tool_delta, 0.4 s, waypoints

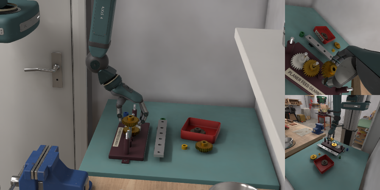R -19 681 1477, 0 100 0, 100 0 -9, 47, tips 15 14 124, 21 76 125, 3 77 125. Camera 775, 1 37 93, 100 -3 0

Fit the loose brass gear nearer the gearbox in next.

R500500502500500500485t501517498i499489498m500494499
